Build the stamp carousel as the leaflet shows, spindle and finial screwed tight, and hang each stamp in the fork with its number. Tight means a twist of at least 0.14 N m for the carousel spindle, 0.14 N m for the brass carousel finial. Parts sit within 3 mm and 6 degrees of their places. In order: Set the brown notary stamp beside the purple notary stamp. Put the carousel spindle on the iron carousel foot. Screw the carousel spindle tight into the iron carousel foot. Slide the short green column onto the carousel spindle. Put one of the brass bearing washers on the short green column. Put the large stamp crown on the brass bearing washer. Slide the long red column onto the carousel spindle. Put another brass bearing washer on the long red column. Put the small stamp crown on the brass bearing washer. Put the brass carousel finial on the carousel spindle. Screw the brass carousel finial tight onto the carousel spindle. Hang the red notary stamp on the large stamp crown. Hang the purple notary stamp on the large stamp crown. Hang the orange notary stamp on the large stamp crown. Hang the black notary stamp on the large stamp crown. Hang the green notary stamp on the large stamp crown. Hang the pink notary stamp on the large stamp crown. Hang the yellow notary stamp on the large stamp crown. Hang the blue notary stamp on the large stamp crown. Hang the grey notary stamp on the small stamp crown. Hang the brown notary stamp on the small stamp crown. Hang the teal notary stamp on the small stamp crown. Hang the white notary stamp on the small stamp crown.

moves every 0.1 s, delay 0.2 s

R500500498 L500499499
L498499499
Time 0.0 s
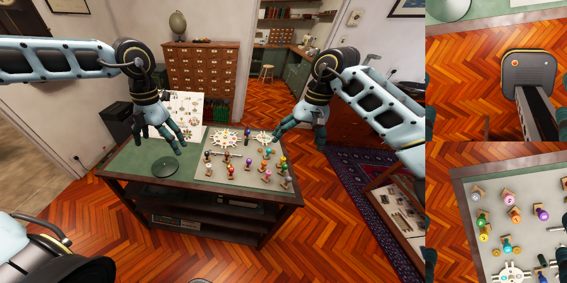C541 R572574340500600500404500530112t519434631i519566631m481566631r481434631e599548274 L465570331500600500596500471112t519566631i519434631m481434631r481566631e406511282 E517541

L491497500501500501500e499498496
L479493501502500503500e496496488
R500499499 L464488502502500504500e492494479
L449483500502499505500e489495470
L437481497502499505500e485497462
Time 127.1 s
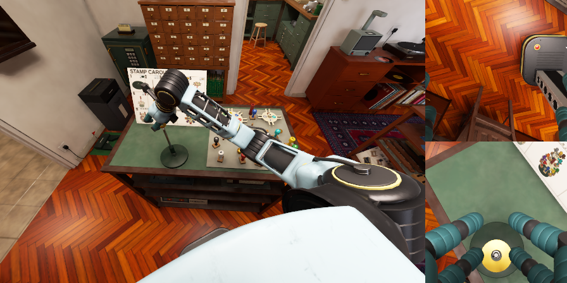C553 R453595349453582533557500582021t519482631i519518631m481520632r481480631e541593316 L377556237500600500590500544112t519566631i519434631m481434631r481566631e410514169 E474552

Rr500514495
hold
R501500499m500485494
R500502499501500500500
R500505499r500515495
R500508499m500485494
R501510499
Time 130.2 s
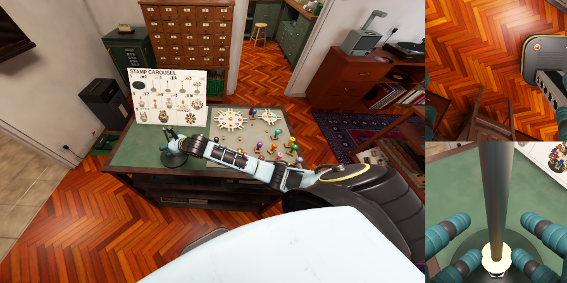C553 R454630348433557548558500582043t519470631i519530631m481521629r481479629e563610297 L377556238500600500590500544112t519566631i519434631m481434631r481566631e409514169 E474552

Rm500506501r500494501
Rm500507502r500493502
Rm500506502r500494502
hold
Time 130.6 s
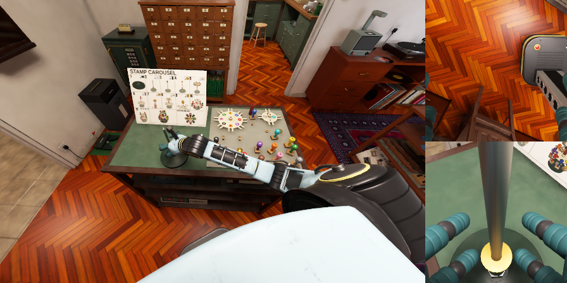C553 R454630348433557548558500582045t519470631i519530631m481524629r481476629e563610297 L377556238500600500590500544112t519566631i519434631m481434631r481566631e409514169 E474552

hold
R509496494
R517493488m500501500r500499500
R524490484
R527489483500500499500t500504500i500496500m500497500r500503500
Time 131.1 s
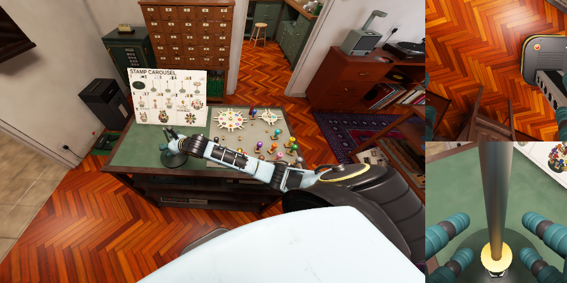C553 R455630347433557548558500582045t519470631i519530631m481530631r481470631e564611297 L377556238500600500590500544112t519566631i519434631m481434631r481566631e409514169 E474552

R536490489497501495500i500494499m500495499r500505499e529492502
R546491498493502490500i500496500m500497500r500503500e530485510
R555496516487504484500t500503499i500495499m500495499r500505499e526478521
R560500532484506479500t500501500i500500501m500500501r500500501
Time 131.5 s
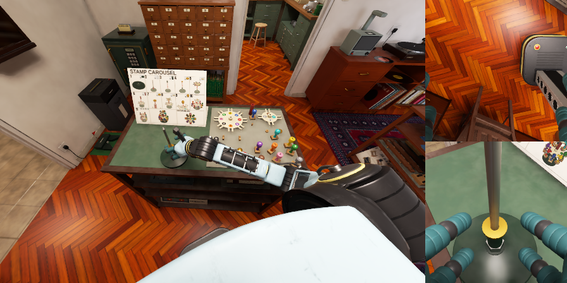C553 R464627342434559547558499582040t519472631i519528631m481528631r481472631e572610295 L377556238500600500590500544112t519566631i519434631m481434631r481566631e409514170 E474552

R562504545483507479500i500501500
R563504551485507482500t500499501
R562504556489507488500
R560504560494507493500
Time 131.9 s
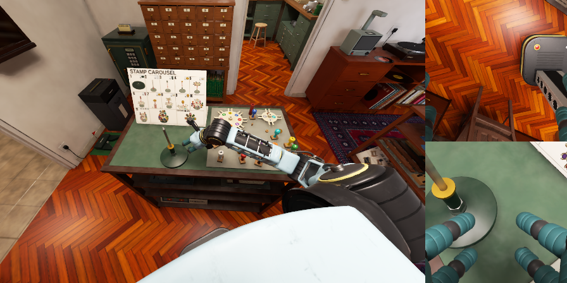C553 R483627351451577540563499578035t519474631i519526631m481526631r481474631e580602302 L377556238500600500590500544112t519566631i519434631m481434631r481566631e409514170 E474552

R556504563500507499500e517482507
R553503566504507504500
R551503568509507508500
R549503569513507512500
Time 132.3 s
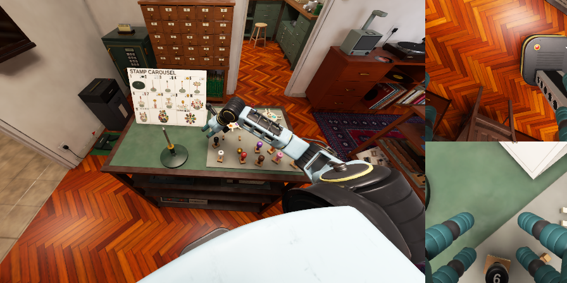C553 R503629371462585535568500573037t519473631i519527631m481527631r481473631e585596306 L377556238500600500590500544112t519566631i519434631m481434631r481566631e409514169 E474552

R548503568518507515500
R546503565520507516500
R538507553519506514500
R528511538515505511500
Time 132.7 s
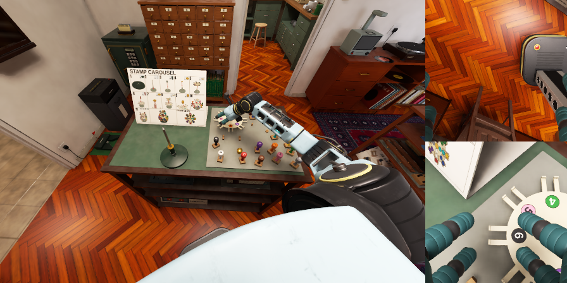C553 R517630391456578545573501568037t519473631i519527631m481527631r481473631e589593306 L377556237500600500590500544112t519566631i519434631m481434631r481566631e409514169 E474552

R517509521
R508505509505502503500
hold
hold
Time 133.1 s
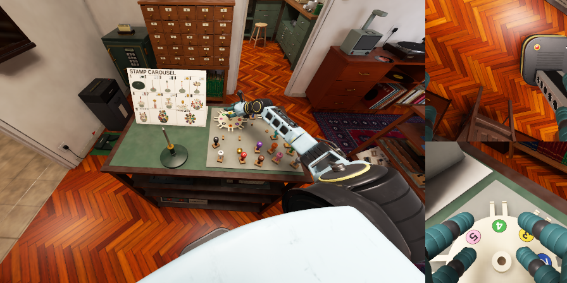C553 R530633410448559562577501564037t519473631i519527631m481527631r481473631e587595305 L377556237500600500590500544112t519566631i519434631m481434631r481566631e409514169 E474552

hold
hold
hold
R500500499
R499500499
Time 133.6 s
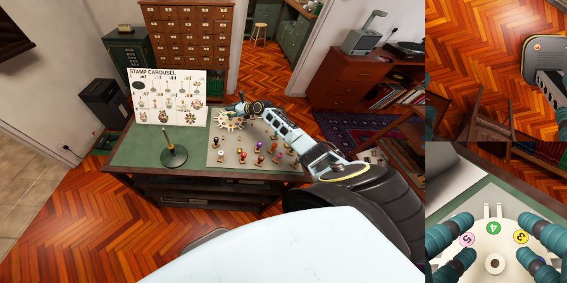C553 R530633411448557563577500563037t519473631i519527631m481527631r481473631e587595305 L377556237500600500590500544112t519566631i519434631m481434631r481566631e409514169 E474552

hold
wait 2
R500506498
R500514498
R500521498
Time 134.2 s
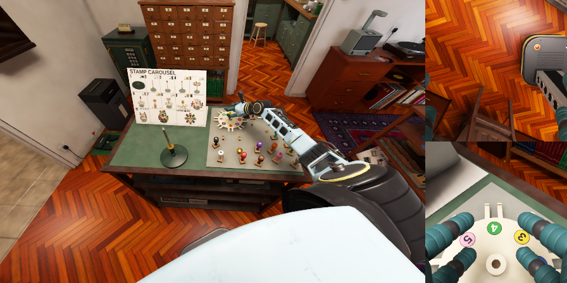C553 R530633410448558563577500563037t519473631i519527631m481527631r481473631e587595305 L377556238500600500590500544112t519566631i519434631m481434631r481566631e409514169 E474552

R500523498
R501520499
R501516499
R501509499
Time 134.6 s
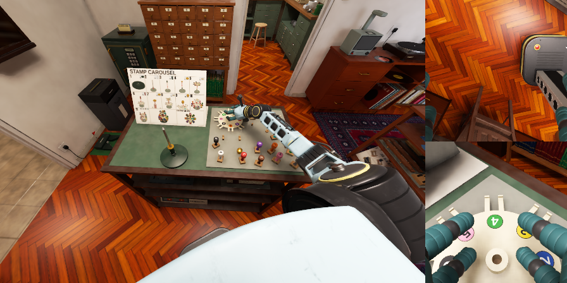C553 R530639410448557563577500563037t519473631i519527631m481527631r481473631e585597304 L377556238500600500590500544112t519566631i519434631m481434631r481566631e409514169 E474552

hold
R500501499
Rt500507499i500494500m500493499r500507499
Rt500513499i500488500m500487499r500513499
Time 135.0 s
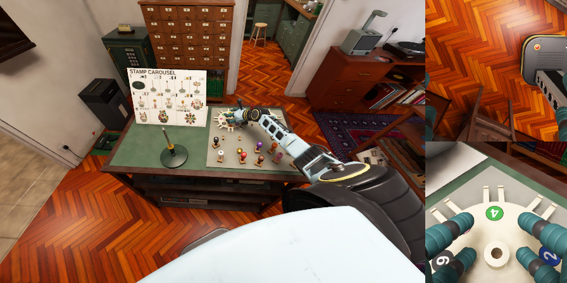C553 R530643410448557563577500563037t519473631i519527631m481527631r481473631e584598304 L377556237500600500590500544112t519566631i519434631m481434631r481566631e409514169 E474552

Rt500512500m500487500r500513500
Rt500502499i500497499m500497499r500503499
Rt500502499i500495498m500494498r500506498
Rt500502498i500494497m500491496r500508496
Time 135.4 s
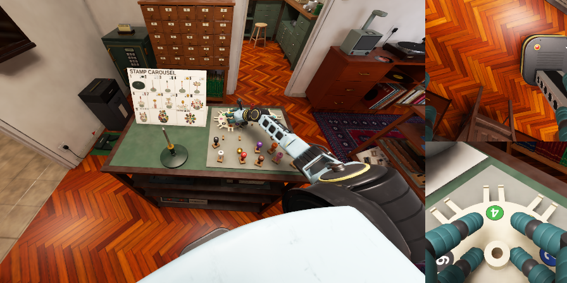C553 R530644410448557563577500563019t519484631i519518631m481519631r481482631e584598304 L377556237500600500590500544112t519566631i519434631m481434631r481566631e409514169 E474552

Rt500505499i500492498m500489497r500510497
Rt500504499m500490497
Ri500497499
hold
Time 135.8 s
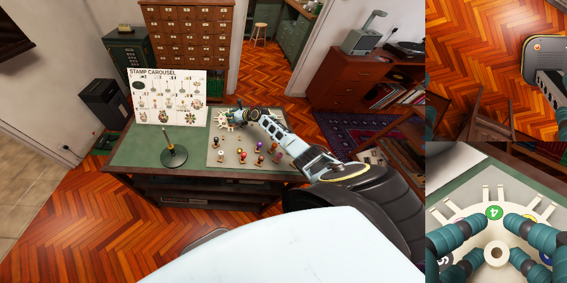C553 R530644410448558563577500563010t519486629i519513629m481518631r481482630e583598304 L377556237500600500590500544112t519566631i519434631m481434631r481566631e409514169 E474552

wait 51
R500490499
R500479499
R500467497
R498459493r500509497e518487500
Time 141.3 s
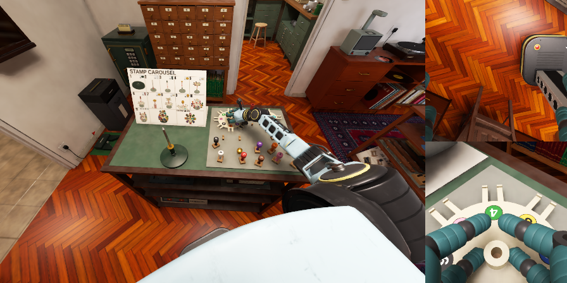C553 R530643410448558563577500563005t519488629i519509628m481518631r481482631e584598304 L377556237500600500590500544112t519566631i519434631m481434631r481566631e409514169 E474552

R492449482501499500500
R485442470501498500500
R480436460500497501500
R477435456500497501500
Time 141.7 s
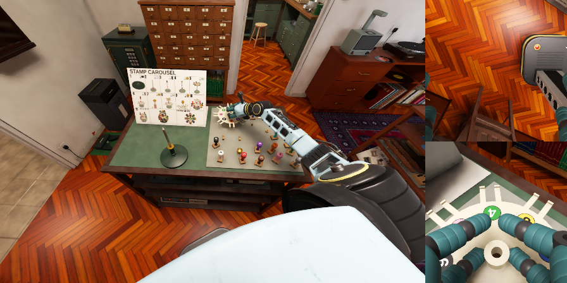C553 R529631408449558564577499563005t519488629i519509628m481518631r481483631e590595303 L377556237500600500590500544112t519566631i519434631m481434631r481566631e409514169 E474552

R473436454500496501500
R468439453500496500500
R460447452500496500500
R453455452500496500500
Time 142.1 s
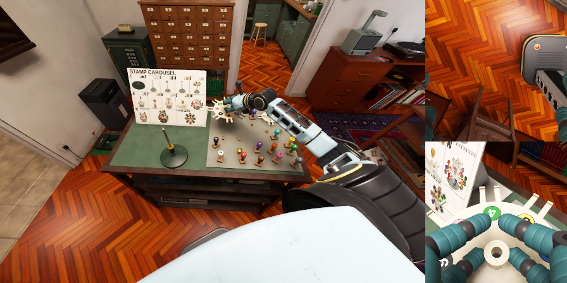C553 R521609394447557563576499565005t519488629i519509628m481518631r481483631e598590301 L377556237500600500590500544112t519566631i519434631m481434631r481566631e409514169 E474552

R444467452499495501500
R438477454499495501500
R433487456500495501500
R431493457500495500500e450516518
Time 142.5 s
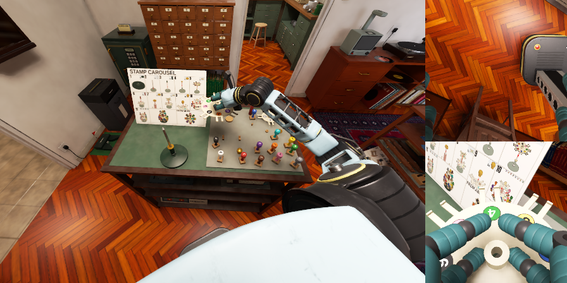C553 R506593378444557560573499568005t519488629i519509628m481518631r481483631e595590304 L377556238500600500590500544112t519566631i519434631m481434631r481566631e409514169 E474552

R430496458500495500500e446515516
R430498458500495500500e443513513
R430499459500495501500e441511509
R434499461500495501500
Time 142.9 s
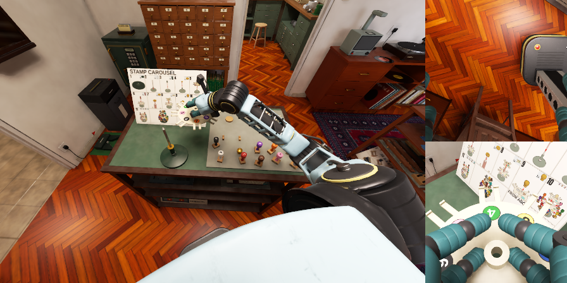C553 R483591364441558557569499572005t519488629i519509628m481518631r481483631e578596310 L377556238500600500590500544112t519566631i519434631m481434631r481566631e409514169 E474552

R446501467500495501500
R460502475
R478503485
R491501492
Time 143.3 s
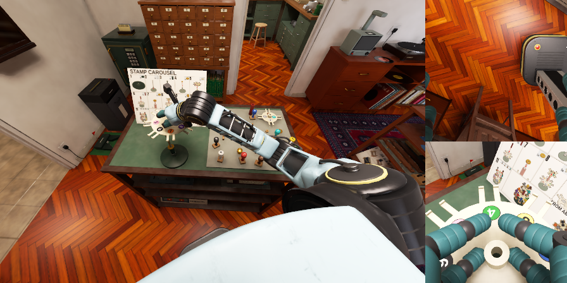C553 R460591351438557554566500576005t519488629i519509628m481518631r481483631e559599312 L377556237500600500590500544112t519566631i519434631m481434631r481566631e410514169 E474552

hold
hold
hold
hold
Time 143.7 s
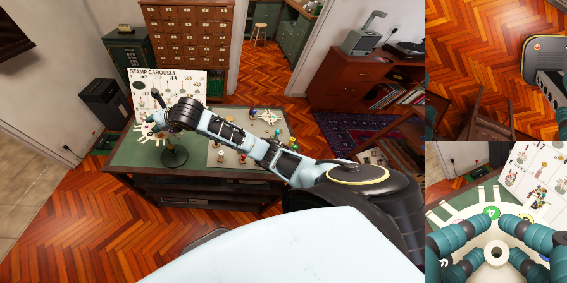C553 R454592347437557553564500577005t519488629i519509628m481518631r481483631e554600311 L377556238500600500590500544112t519566631i519434631m481434631r481566631e410514169 E474552

hold
hold
hold
hold
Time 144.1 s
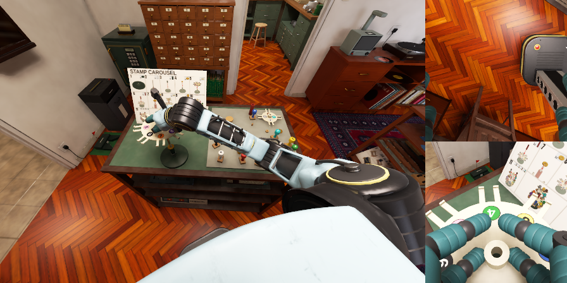C553 R454592347437557553564500577005t519488629i519509628m481518631r481483631e554600311 L377556237500600500590500544112t519566631i519434631m481434631r481566631e410514169 E474552

hold
hold
hold
hold
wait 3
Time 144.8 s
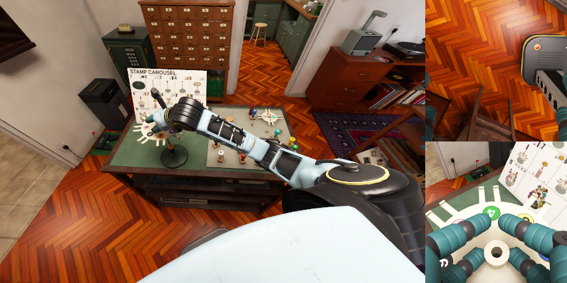C553 R454592347437557553564500577005t519488629i519509628m481518631r481483631e554600311 L377556237500600500590500544112t519566631i519434631m481434631r481566631e409514169 E474552

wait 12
R503502500
R504504500
R504507500
R503509500
R502510500
R501511499
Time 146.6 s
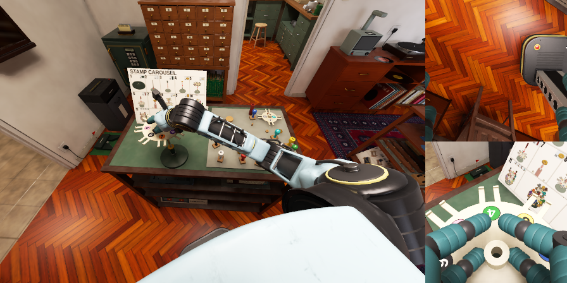C553 R455593347437557553564500577005t519488629i519509628m481518631r481483631e555600311 L377556237500600500590500544112t519566631i519434631m481434631r481566631e409514169 E474552

R501511499
R502512499
R502517499e507503497
R502523499
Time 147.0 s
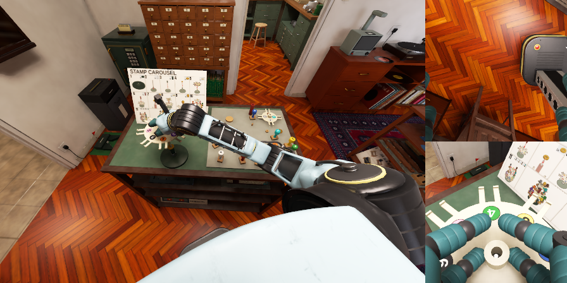C553 R455597348437557553564500577005t519488629i519509628m481518631r481483631e556602309 L377556237500600500590500544112t519566631i519434631m481434631r481566631e409514169 E474552

R502530499
R502536499
R502541499
R501541499
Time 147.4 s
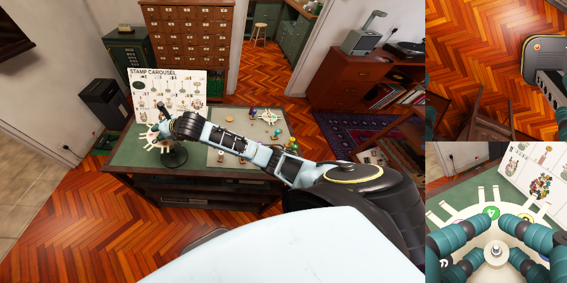C553 R455603348437557553564500577005t519488629i519509628m481518631r481482631e559603307 L377556238500600500590500544112t519566631i519434631m481434631r481566631e409514169 E474552

R502539499e508507490
R502536499
R502528499
R502519500
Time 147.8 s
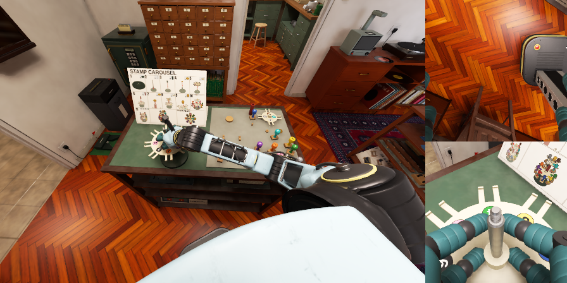C553 R455618348437557553564500577005t519488629i519509628m481518631r481482631e562607303 L377556238500600500590500544112t519566631i519434631m481434631r481566631e409514169 E474552

Rt500496500i500504501m500495498r500505498
R501503499t500489502i500512503m500504500r500496500
Rt500485502i500517503m500509500r500491500
Ri500515502m500510500r500490500
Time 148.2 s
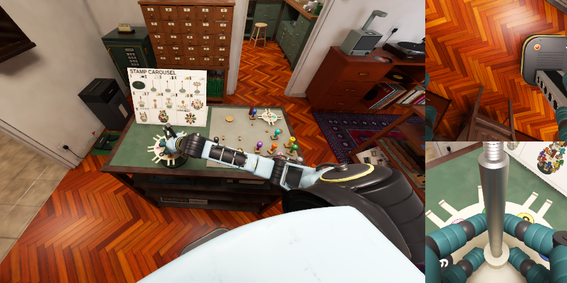C553 R455626347437557553564500577006t519488629i519510628m481518631r481482631e563608301 L377556238500600500590500544112t519566631i519434631m481434631r481566631e409514169 E474552

R501500500
Rt500497500m500504500r500496500
hold
hold
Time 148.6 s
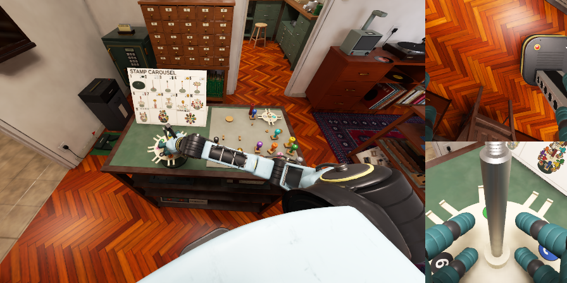C553 R455627347437557553564500577036t519474631i519526631m481526631r481474631e563608301 L377556238500600500590500544112t519566631i519434631m481434631r481566631e409514169 E474552

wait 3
R502500500m500501501r500499501
R503500500
hold
R502500500
hold
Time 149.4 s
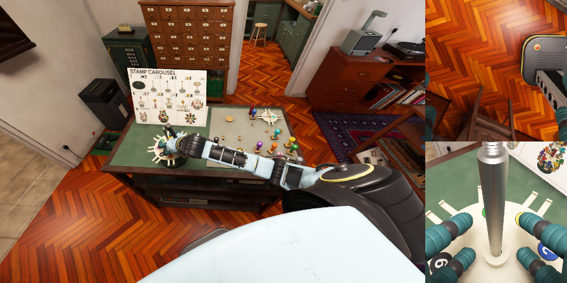C553 R455627348437557553564500577039t519472631i519527631m481527631r481472631e563608301 L377556238500600500590500544112t519566631i519434631m481434631r481566631e409514170 E474552

hold
R508497494
R515494488m500501500
R521490483r500501499
R524489483m500498499r500502499
R530488488498501497500t500504499i500494499m500492498r500508498e524493501
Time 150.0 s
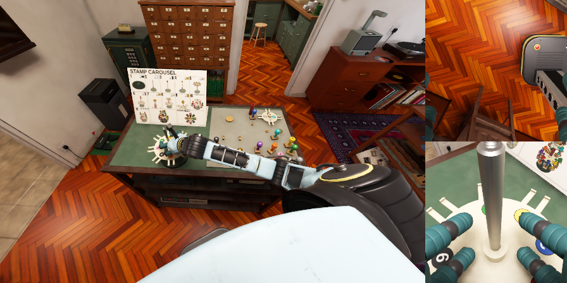C553 R457626346437557553564500577039t519472631i519527631m481528632r481472632e565608300 L377556238500600500590500544112t519566631i519434631m481434631r481566631e409514169 E474552

R536488498495503494500t500500501i500500501m500499500r500501500e523488507
R542492521490506488500t500503499i500495499m500495499r500505499e515482518
R545495543485509484500t500500501i500501501m500502501r500498501e505478526
R547498558483510483500t500501500e500476529
